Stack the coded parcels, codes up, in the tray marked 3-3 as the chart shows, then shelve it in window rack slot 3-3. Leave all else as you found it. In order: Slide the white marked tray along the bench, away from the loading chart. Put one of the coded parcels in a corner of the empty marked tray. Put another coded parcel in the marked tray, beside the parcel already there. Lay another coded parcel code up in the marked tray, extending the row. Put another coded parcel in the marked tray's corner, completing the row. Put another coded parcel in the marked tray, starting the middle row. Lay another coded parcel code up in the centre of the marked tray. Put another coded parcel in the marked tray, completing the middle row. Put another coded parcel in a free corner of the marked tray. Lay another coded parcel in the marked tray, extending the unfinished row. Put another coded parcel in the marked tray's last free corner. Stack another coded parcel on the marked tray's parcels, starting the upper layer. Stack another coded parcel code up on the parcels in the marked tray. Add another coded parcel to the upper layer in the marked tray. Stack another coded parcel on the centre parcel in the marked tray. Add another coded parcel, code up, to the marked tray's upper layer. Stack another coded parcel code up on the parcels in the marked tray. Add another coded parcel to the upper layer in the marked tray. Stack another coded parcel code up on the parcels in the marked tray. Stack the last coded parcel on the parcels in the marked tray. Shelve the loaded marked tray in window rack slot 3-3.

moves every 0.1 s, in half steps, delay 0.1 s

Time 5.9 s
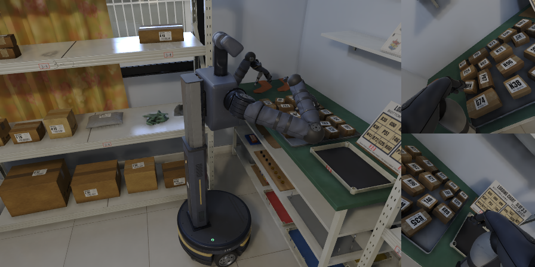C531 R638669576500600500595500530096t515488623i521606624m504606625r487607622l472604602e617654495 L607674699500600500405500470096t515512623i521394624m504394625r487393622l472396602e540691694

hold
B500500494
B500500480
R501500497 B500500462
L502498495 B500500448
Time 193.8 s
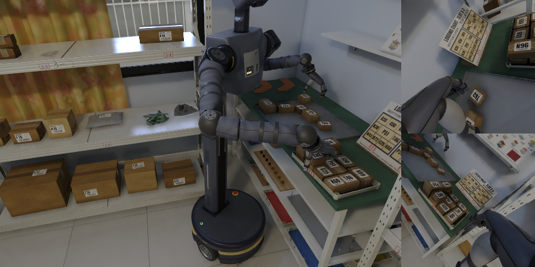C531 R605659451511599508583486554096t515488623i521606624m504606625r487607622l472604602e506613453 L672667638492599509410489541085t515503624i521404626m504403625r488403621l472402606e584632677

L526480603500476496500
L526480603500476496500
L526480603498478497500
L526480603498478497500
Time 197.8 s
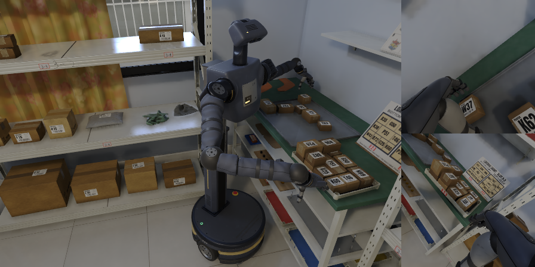C531 R605701451511599508583486554096t515488623i521606624m504606625r487607622l472604602e506655453 L693695721500600500402500479085t515503624i521404626m504403625r488403621l472402606e600662683

R498538501e500538500 L498538501e500538500
R498538501e500536500 L498536501e500536500
R500532500e499534498 L500532500e501534502
R500524500e499532498 L500522500e502532503
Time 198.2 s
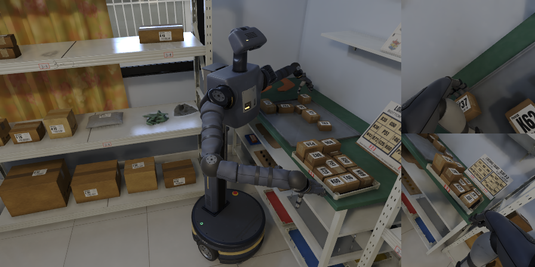C531 R605709451511599508583486554096t515488623i521606624m504606625r487607622l472604602e506663453 L693704721500600500402500479085t515503624i521404626m504403625r488403621l472402606e600671683

R500512500e499520498 L500512500e501520502
hold
hold
hold
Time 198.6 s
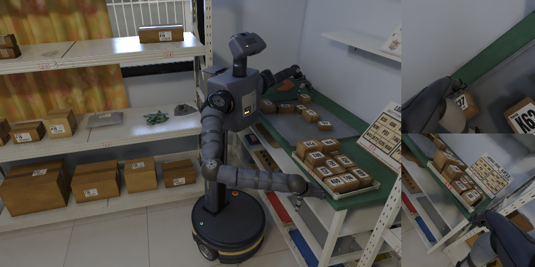C531 R605711451512599508583486554096t515488623i521606624m504606625r487607622l472604602e505666453 L693706721500600500402500479085t515503624i521404626m504403625r488403621l472402606e600673684

hold
R500502500
L504500507
L513502523
L525504541
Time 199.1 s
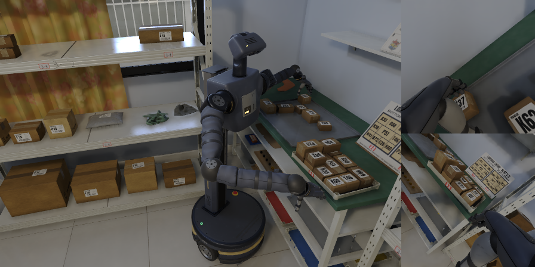C531 R605712451511599508583486554096t515488623i521606624m504606625r487607622l472604602e505666453 L694706722500600500402500478085t515503624i521404626m504403625r488403621l472402606e602672684

L537506557
L540512558
L531522547
L520532530
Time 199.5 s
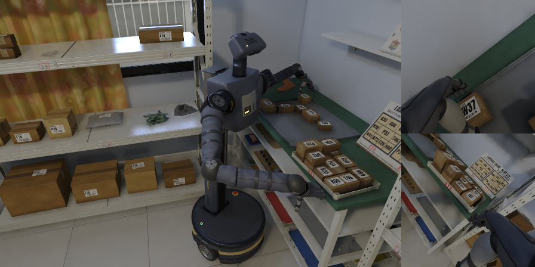C531 R605712451511599508583486554096t515488623i521606624m504606625r487607622l472604602e505666453 L702709734500600499402500479085t515503624i521404626m504403625r488403621l472402606e617665683

L508540514
L500544504
L499540503
L500530500
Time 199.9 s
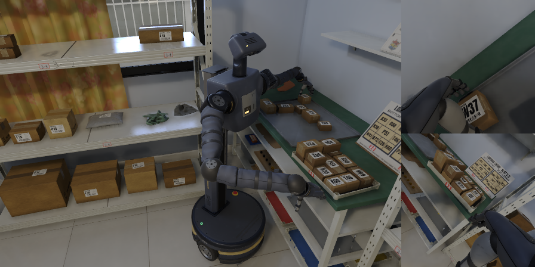C531 R605712451511599508583486554096t515488623i521606624m504606625r487607622l472604602e505666453 L703717737500600500402500479085t515503624i521404626m504403625r488403621l472402606e622665681

L502518499
L500510500
hold
hold
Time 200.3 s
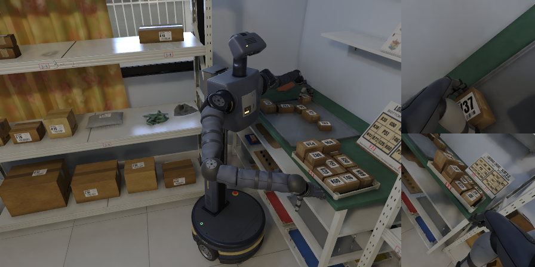C531 R605712451511599508583486554096t515488623i521606624m504606625r487607622l472604602e505666453 L703721737500600500402500479085t515503624i521404626m504403625r488403621l472402606e623666680

Lt500497500i500503500m500503500r500504500
Lt500495500i500505500m500505500r500505500l500501501
Lm500505500r500505500
Lt500496500i500504500m500505500r500505500l500502501
Lt500495500i500505500m500505500r500505500l500505502
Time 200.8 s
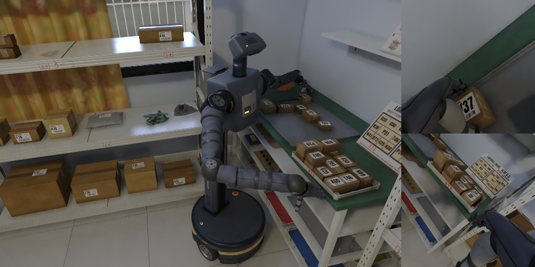C531 R605712451511599508583486554096t515488623i521606624m504606625r487607622l472604602e505666453 L703721737500600500402500479076t515499624i521408625m504408625r488408621l472404607e622666680

Lm500505500r500505500l500505502
Lt500501500i499500500m500505500r500505500
Lt500495500i500501500m500501500l500506501
Lt500488500i500504500r500501500
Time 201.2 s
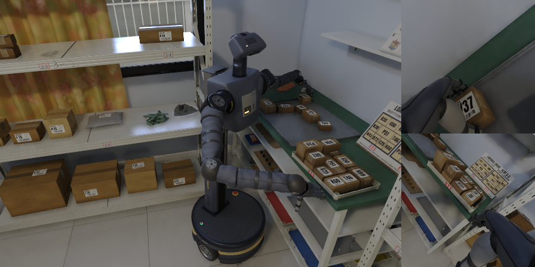C531 R605712451511599508583486554096t515488623i521606624m504606625r487607622l472604602e505666453 L703721737500600500402500479072t515499624i521411625m504412625r488413621l472409609e622666680

Lt500482500i500508500m500501500r500501500
Li500507500m500503500
Lt499484500i500509500m500505500l501502500
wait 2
R500498500 L500498500l500502501
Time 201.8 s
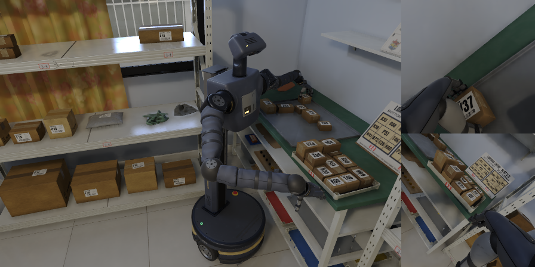C531 R605712451511599508583486554096t515488623i521606624m504606625r487607622l472604602e505666453 L703721737500600500402500479069t516496625i521412625m504412625r487412621l473414609e622666680

R500490500e500488500 L498488501e500488500
R500476500e500476500 L498476501e500474500
R499466498e500464500 L499464498l500501500e500462500
R498458501e500456500 L499456498e498456501
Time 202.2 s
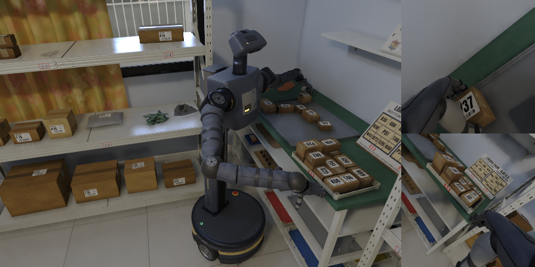C531 R605707451511599508583486554096t515488623i521606624m504606625r487607622l472604602e506661453 L703716737500600500402500479069t516496625i521412625m504412626r487412621l472414609e622661680

R500448500e499452498 L500446500e499452503
R500446500e499454498 L500446500e498454504
R500452500e499456498 L500452500e498458501
R499460498e500460500 L499460498e500460500
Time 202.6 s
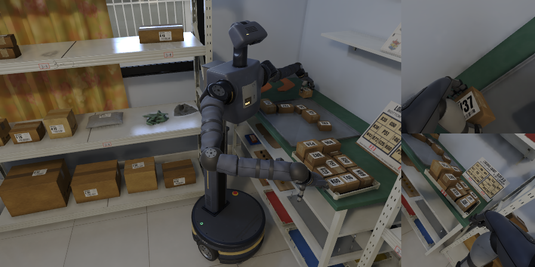C531 R605695451511599508583486554096t515488623i521606624m504606625r487607622l472604602e505650453 L703705737500600500402500479069t516496625i521412625m504412626r487412621l472414609e622651680

R499458498e500458500 L499456498e500458500
R498458501e500456500 L500456500e502456499
R498456501e500456500 L500456500e503454501
R500456500e500456500 L500456500t498484499e501454502
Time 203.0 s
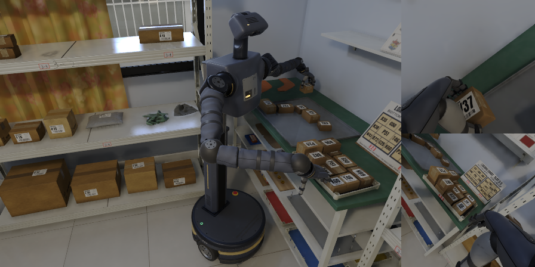C531 R605686451511599508583486554096t515488623i521606624m504606625r487607622l472604602e505641453 L703695737500600500402500479069t516496625i521412625m504412626r487412621l472414609e622641680

R500456500e500456500 L500454500e500456500
R500456500e500456500 L500456500e500456500
R500456500e500458500 L499456498e500456500
R500462500e500458500 L499460498e502458499
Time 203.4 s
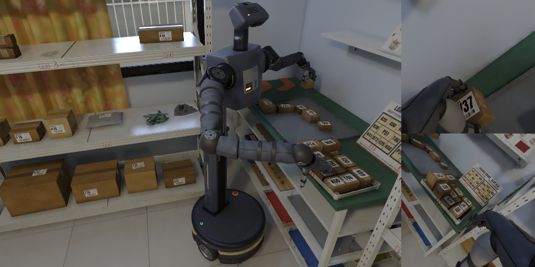C531 R605677451511599508583486554096t515488623i521606624m504606625r487607622l472604602e505633453 L703687737500600500402500479069t515496624i521412625m504412626r487412621l472413609e622633680

R500474500e501462502 L500470500e507460496
R500486500 L500484500e504476500
hold
L498500501
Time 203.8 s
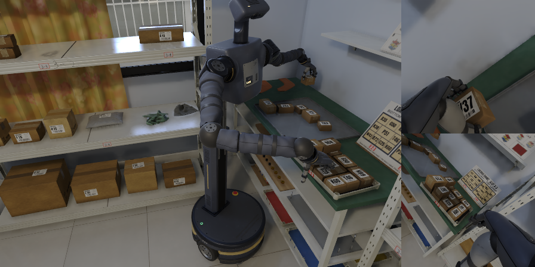C531 R605672451511599508583486554096t515488623i521606624m504606625r487607622l472604602e506626453 L703681737500600500402500479069t515496624i521412625m504412626r487412621l472413609e622625680

R499496498
hold
hold
L500494500
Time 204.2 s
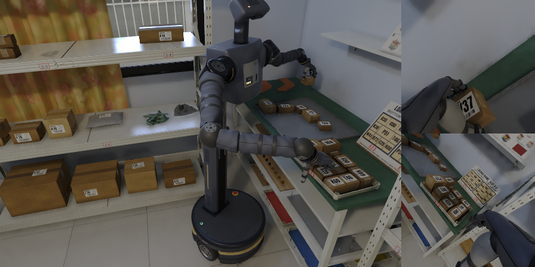C531 R605672451511599508583486554096t515488623i521606624m504606625r487607622l472604602e505626453 L703681737500600500402500479069t515496624i521412625m504412626r487412621l472413609e622626680

L500488496500502500500
L496488477500506500500
L489490453500510500500
L484488427500516500500
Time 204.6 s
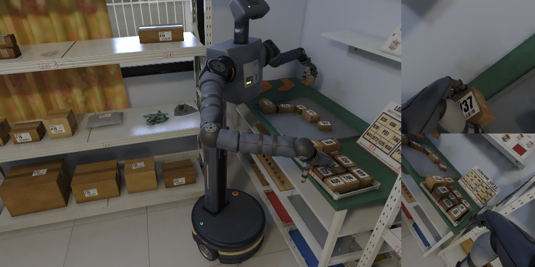C531 R605672451511599508583486554096t515488623i521606624m504606625r487607622l472604602e505626453 L703679732500600500402500483069t515496624i521412625m504412626r487412621l472413609e616629681

L480486408500520500500
L478486400498520501500
L479488395497522499500
L479494395497522499500
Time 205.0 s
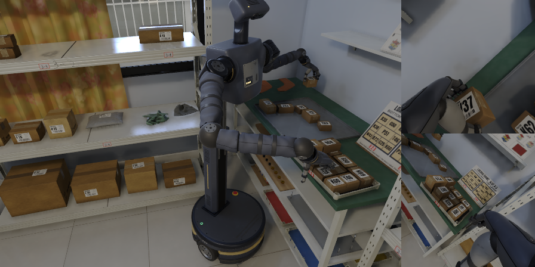C531 R605672451511599508583486554096t515488623i521606624m504606625r487607622l472604602e505626453 L698676710500600501400500498068t515496624i521412625m504412626r487412621l472413609e602638681

L479498395498522501500
L479500395498524501500
L479500395498524501500
L479502395498522501500
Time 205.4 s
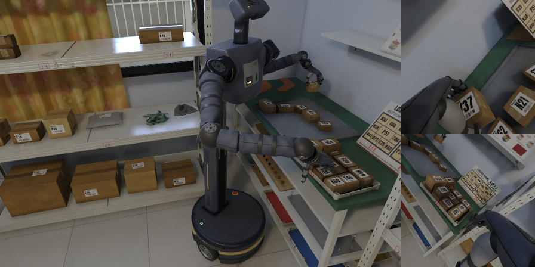C531 R605672451511599508583486554096t515488623i521606624m504606625r487607622l472604602e505626453 L693676686500600500401500516068t515496624i521412625m504412626r487412621l472413609e594643678

L479504395500522500500
L479504395500522500500
L480504396498522501500
L480504396498522501500
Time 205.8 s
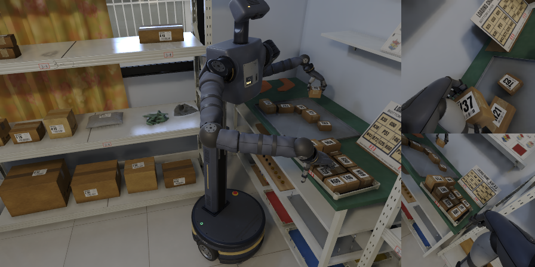C531 R605672451511599508583486554096t515488623i521606624m504606625r487607622l472604602e505626453 L689677663500600501405500532068t515496624i521412625m504412626r487412621l472413609e590647676

L479504395498522501500
L479504395497524499500
L480506396497522499500
L480506396500522500500
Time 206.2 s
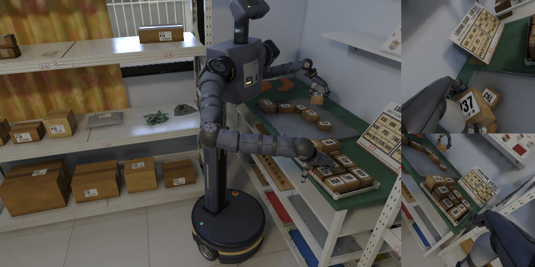C531 R605672451511599508583486554096t515488623i521606624m504606625r487607622l472604602e505626453 L684679639500600500412500548068t515496624i521412625m504412626r487412621l472413609e590649674

L480506396500522500500
L480506396500522500500
L480506396498522501500
L478508397498522501500
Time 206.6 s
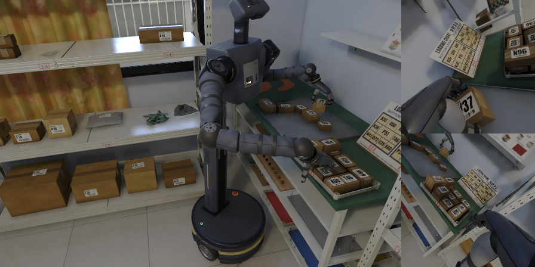C531 R605672451511599508583486554096t515488623i521606624m504606625r487607622l472604602e505626453 L680680616500600501421499562068t515496624i521412625m504412626r487412621l472413609e596651671

L477508395500522500500
L480508396500522500500
L480508396497522499500
L478510397498522501500
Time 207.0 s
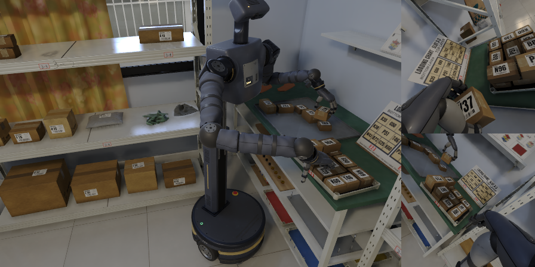C531 R605672451511599508583486554096t515488623i521606624m504606625r487607622l472604602e505626453 L675682593500600501433500574068t515496624i521412625m504412626r487412621l472413609e606654666

L478510397500522500500
L480510396500522500500
L479510395498522501500
L479512395497522499500t500484500i499508500m501505499r501502500l500503501
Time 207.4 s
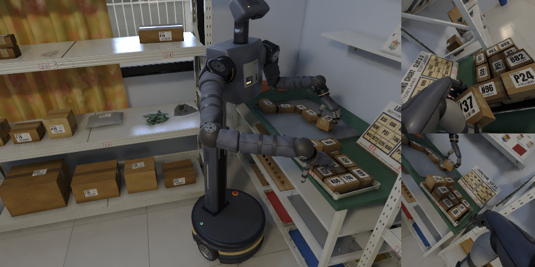C531 R605672451511599508583486554096t515488623i521606624m504606625r487607622l472604602e505626453 L670685570500600501447499585068t515496624i521412625m504412626r487412621l472413609e619658656

L478514397497522499500
L478514397498522501500e530528419
L478514397500522500500l500501500e524528413
L479516402500520500500
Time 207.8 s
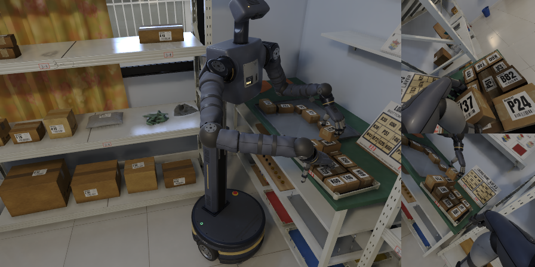C531 R605672451511599508583486554096t515488623i521606624m504606625r487607622l472604602e505626453 L666688549500600501460499592068t515496624i521413625m504413625r488413621l472414610e625662643

L482516411498518501500
L488512433497514499500
L490508455497510499500
L494504478
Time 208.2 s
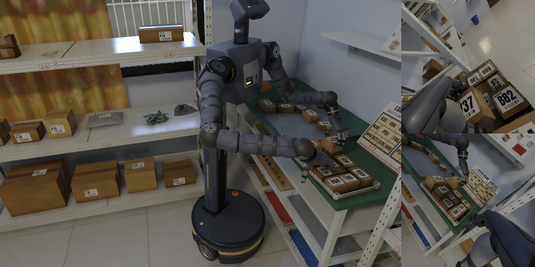C531 R605672451511599508583486554096t515488623i521606624m504606625r487607622l472604602e505626453 L663691531500600501473499596068t515496624i521413625m504413625r488413621l472414609e630666625

hold
hold
hold
hold
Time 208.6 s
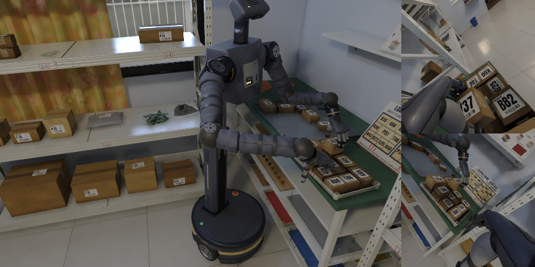C531 R605672451511599508583486554096t515488623i521606624m504606625r487607622l472604602e505626453 L662691530500600500473500596068t515496624i521413625m504413625r488413621l472414609e630666624

L499512503500504500500
L498526505500506500500r500502500l501502500
L498536505
L499540503
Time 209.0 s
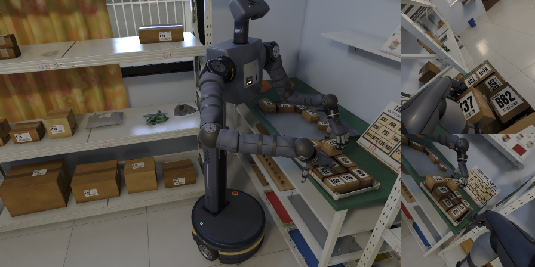C531 R605672451511599508583486554096t515488623i521606624m504606625r487607622l472604602e505626453 L662696531500600500476500597068t515496624i521413625m504413625r488413621l472414609e628666626

L498544501
L500544500
L500536500
L500528500
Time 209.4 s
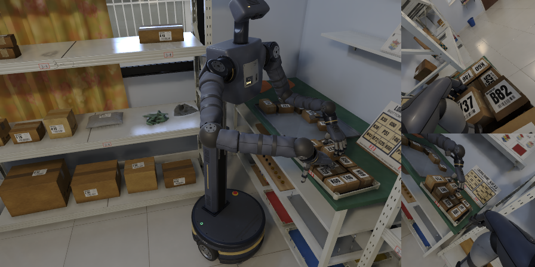C531 R605672451511599508583486554096t515488623i521606624m504606625r487607622l472604602e505626453 L662706531500600500476500597068t515496624i521413625m504413625r488413621l473414609e626667626

L500520500
L498514501t499488500i500506500m500503500
Lt500496500i500502500m500501500r500501500l500501500
Lt500501500i500499500m500499500r500499500l500499500
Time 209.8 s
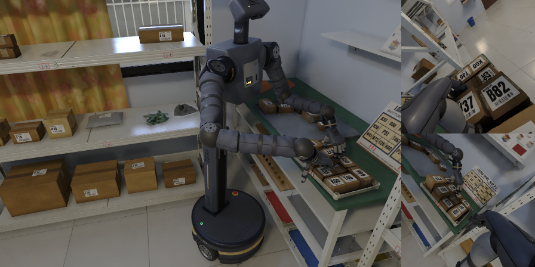C531 R605672451511599508583486554096t515488623i521606624m504606625r487607622l472604602e505626453 L662709531500600500476500597069t515496624i521412625m504412625r488413621l473414609e625668626

Lt500502500i500498500m500498500r500497500l501500500
Lt500503500i500496500m500496500r500496500l500496500
Lt500503500i500496500m500496500r500495500l501498500
L500500500r500497500
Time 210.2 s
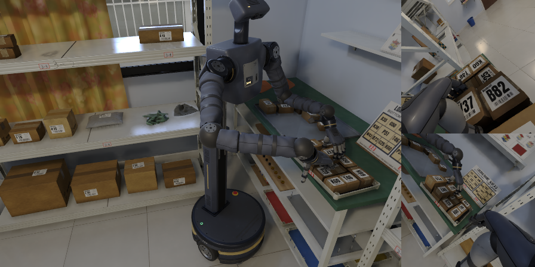C531 R605672451511599508583486554096t515488623i521606624m504606625r487607622l472604602e505626453 L662709531500600500476500597075t516499624i521409625m504410625r488410621l473411609e625668626

Ll500498500
L500500500502500499500l499499500
L502496499508500502500t500499500i500499500m500499500r500498500l499495498
L504490495516500505500l499495498
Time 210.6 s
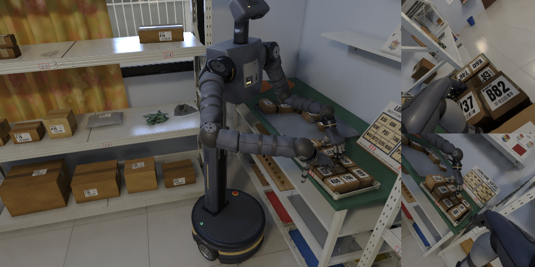C531 R605672451511599508583486554096t515488623i521606624m504606625r487607622l472604602e505626453 L662709531499600503476497597079t516501624i521407625m504407625r488407621l473409608e626668625

L505488493522500506500m500499500
L505488493526498506500m500499500
L504488495524498505500
L502488496519500505500t499495500i500504500m500504500r500505500l501506502
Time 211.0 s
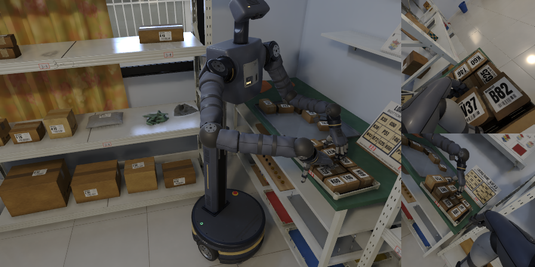C531 R605672451511599508583486554096t515488623i521606624m504606625r487607622l472604602e505626453 L663706530495598518475481595079t516500624i521407625m504406625r488406621l472405607e630666618

L501494502511500503500t499494500i500505500m500505500
L499498507i500505500m500505500r500505500l500505502
L499500510i500501500m500501500r500503500
L498500508t500493500i500504500m500502500
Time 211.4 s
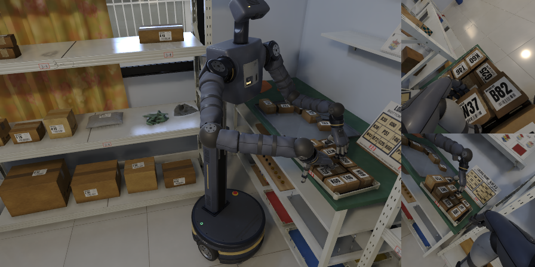C531 R605672451511599508583486554096t515488623i521606624m504606625r487607622l472604602e505626453 L663705531494597525476474594069t515495624i521411625m504411625r488411621l472410609e633665615

L497500506t501487500i500507500m500503500
L498498505t501486500i500508500m500504500
L501494502t500494500i500503500m500502500
L502488499t500506500i500497500m500499500r500499500l500499500
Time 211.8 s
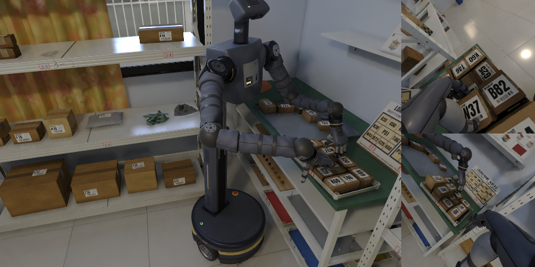C531 R605672451511599508583486554096t515488623i521606624m504606625r487607622l472604602e505626453 L663705532494597525476474594052t516483624i521418625m504414625r488412621l472410609e633665616

L502472503500498500500t499513500i500493500m500497500l500498500
L506458515499494498500m500497500
L517458546498484497500t500507500r500499500
L527468576498474497500t500504500i500497500m500497500r500498500l500497499
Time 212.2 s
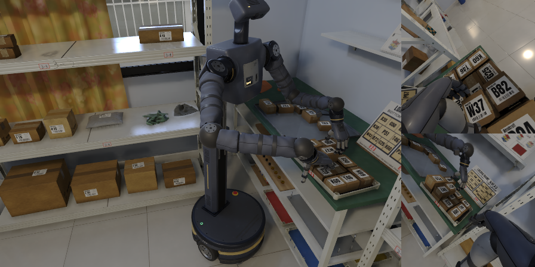C531 R605672451511599508583486554096t515488623i521606624m504606625r487607622l472604602e505626453 L664698535494597524472475593067t515494624i521412625m504412625r488411621l473410609e634664617

L533482591495470496500t500509500i500492500m500492500r500492500l500492497e482498577
L537492598494468494500t500508500e472496580
L538498600496466493500
L536502599497464495500m500498500
